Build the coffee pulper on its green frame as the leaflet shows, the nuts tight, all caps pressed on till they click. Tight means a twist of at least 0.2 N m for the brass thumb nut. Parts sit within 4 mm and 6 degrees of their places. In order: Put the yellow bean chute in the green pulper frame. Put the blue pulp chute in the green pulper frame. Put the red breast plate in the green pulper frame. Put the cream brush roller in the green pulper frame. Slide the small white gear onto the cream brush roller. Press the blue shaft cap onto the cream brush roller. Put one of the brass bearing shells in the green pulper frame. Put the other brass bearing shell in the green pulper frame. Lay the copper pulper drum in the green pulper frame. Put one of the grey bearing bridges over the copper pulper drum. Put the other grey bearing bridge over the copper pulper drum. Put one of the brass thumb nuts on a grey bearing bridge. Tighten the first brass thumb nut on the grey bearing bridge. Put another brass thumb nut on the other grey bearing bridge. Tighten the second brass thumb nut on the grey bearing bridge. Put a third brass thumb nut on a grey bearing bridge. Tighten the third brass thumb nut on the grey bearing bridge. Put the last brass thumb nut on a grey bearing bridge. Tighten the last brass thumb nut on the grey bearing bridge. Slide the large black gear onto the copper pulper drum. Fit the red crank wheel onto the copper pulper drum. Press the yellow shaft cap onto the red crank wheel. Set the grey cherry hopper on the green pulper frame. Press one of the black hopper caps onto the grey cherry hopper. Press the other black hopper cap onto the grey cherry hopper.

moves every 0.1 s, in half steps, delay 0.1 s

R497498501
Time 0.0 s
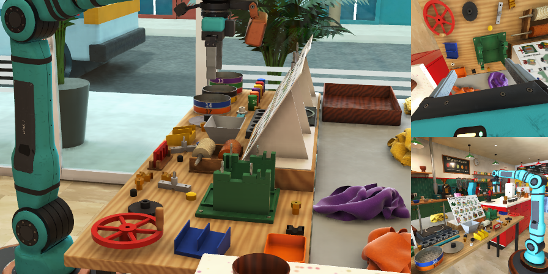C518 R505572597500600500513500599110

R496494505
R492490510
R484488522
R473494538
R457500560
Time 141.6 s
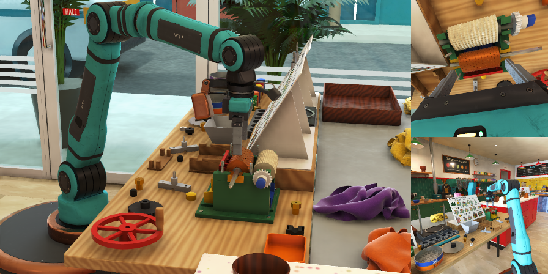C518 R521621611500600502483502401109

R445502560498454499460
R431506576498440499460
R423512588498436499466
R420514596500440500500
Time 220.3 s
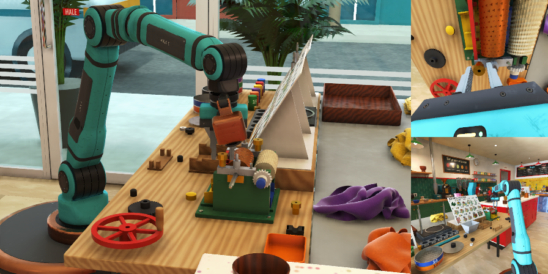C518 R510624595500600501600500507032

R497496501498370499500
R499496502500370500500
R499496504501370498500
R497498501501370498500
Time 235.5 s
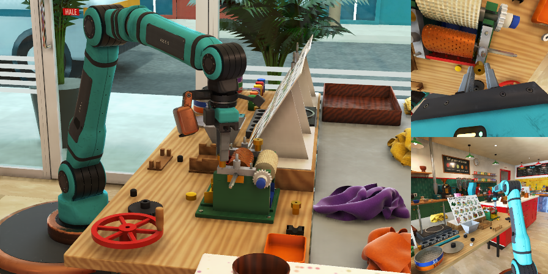C518 R510623595500600500523500403024

R499498502500560500500
hold
hold
hold
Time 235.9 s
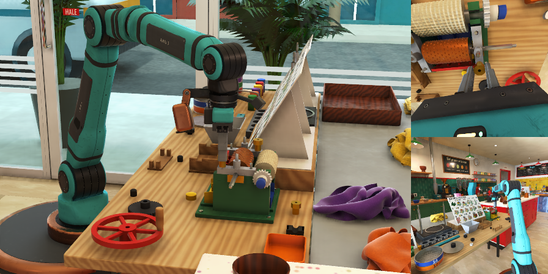C518 R510623595500600500494500400025

R497498501500502500510
R497496501500502500509
hold
hold
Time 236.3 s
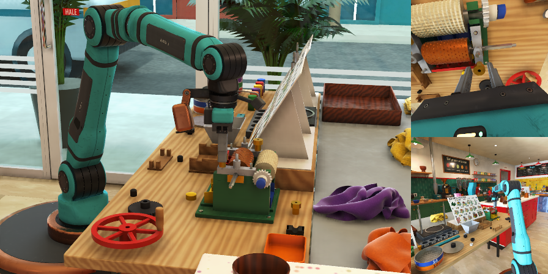C518 R510624595500600501493501400034

hold
hold
R499474502
R499452504498498499500
R497446510498494499500
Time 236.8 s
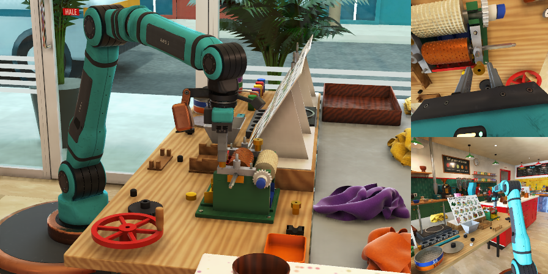C518 R510623595500600501493501400034

R492456518500490500500
R486466536500480500500
R480466555500468500505
R472458581500450500500
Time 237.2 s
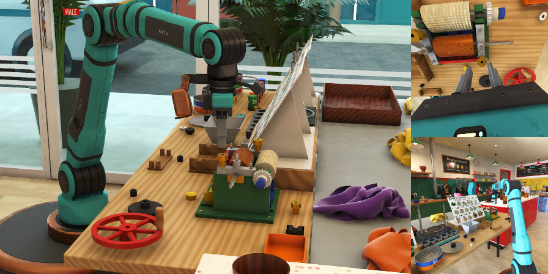C518 R509615598500600500499500400034

R467452603500438500500
R470456619500436500500
R476462627500444500500
R487472630500454500500
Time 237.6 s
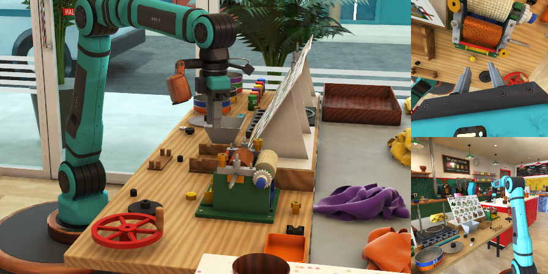C518 R504607614500600500533500406039

R495478633500462500500
R501482633500466500500
R504484630502466501500
R507488620502452501500
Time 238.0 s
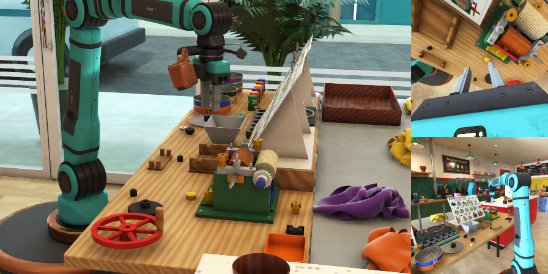C518 R503603638500600499557499418039

R508490612502434501500
R510492611500422500500
R512492613500418500500
R514494620500418500500
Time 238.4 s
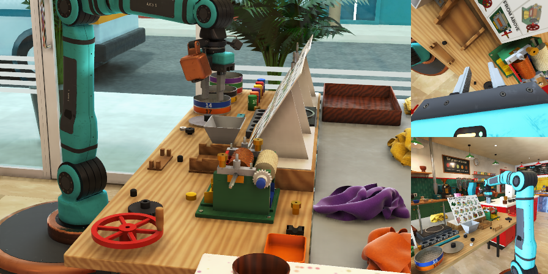C518 R505602659499600499583500444039

R515494623502420501500
R515494629503420499500
R517496630503420499500
R518496632501422498500
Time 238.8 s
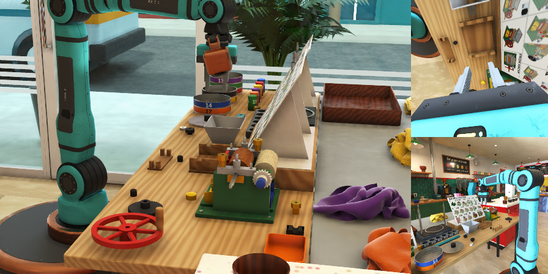C518 R508601681499600499600501493039

R520496633500426500500
R519496635500428500500
R520498633502430501500
R520500633503432499500
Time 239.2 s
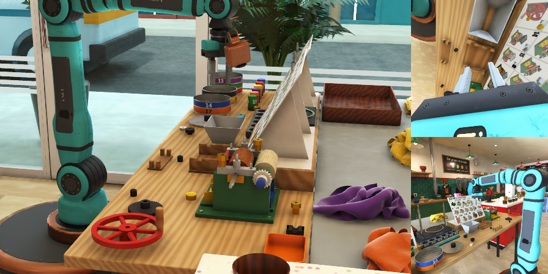C518 R511601705499600498592501540039

R522498633503432499500
R522498633503432499500
R524498632502430501500
R524502632502428501500
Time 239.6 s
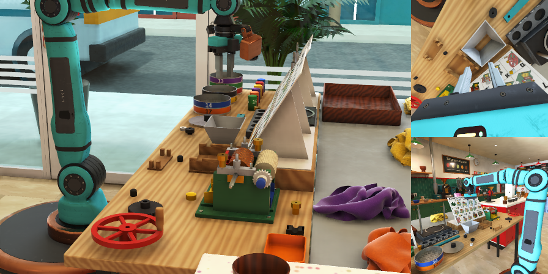C518 R515601729500600498566502575039

R524502632502424501500
R524504632502422501500
R526504628504420501500
R525506624504420501500
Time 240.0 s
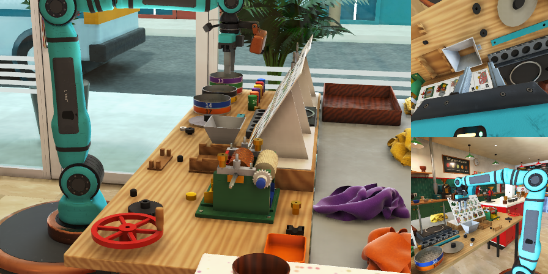C518 R519602753500600498523502597039

R524506619504418499500
R524508613503418499500
R525510609502420501500
R528512608502430501500
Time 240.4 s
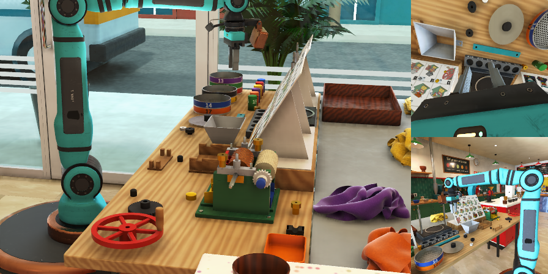C518 R524603775500600499472501596039

R529514612502440501500
R532518616502452501500
R536524621502458501500
R543532621502460501500
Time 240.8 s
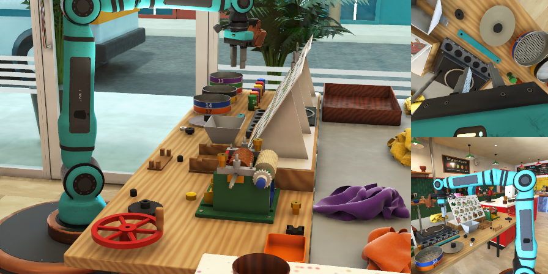C518 R530607798500600499434501575039

R546542618502458501500
R552554605502450501500
R558566594502442501500
R559578582503432499500
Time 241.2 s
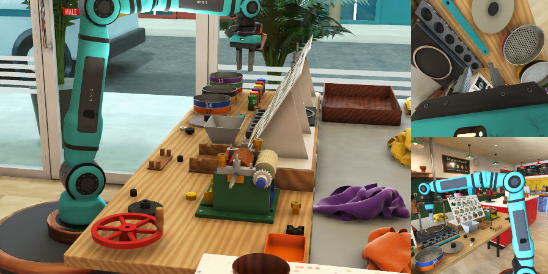C518 R537613817500600499417501556039

R556590573502428501500
R548598560502430501500
R540604547502436501500
R524594529503448499500
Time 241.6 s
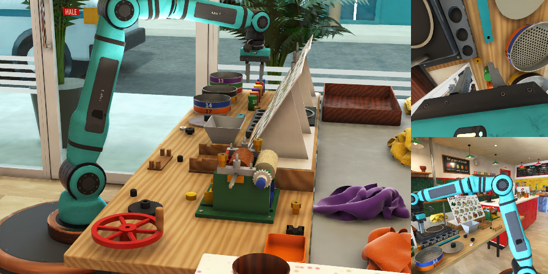C518 R547629831499600499401500516039

R510576514501460498500
R501544503501476498500
R498518499
hold
